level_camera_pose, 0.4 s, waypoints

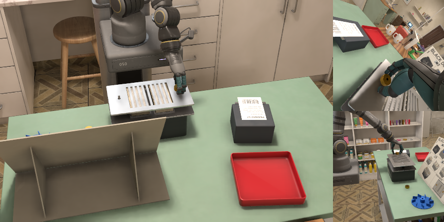R 34 829 1125, 0 100 2, 22 2 -98, 35, tips 13 15 104, 20 63 105, 6 63 105. Base. Camera 1748, 0 64 77, 100 0 0
R508707531500600502522502402035t500500500i500500500m500500500 B500500500

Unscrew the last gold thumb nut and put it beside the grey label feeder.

R508707530500600500452500412035
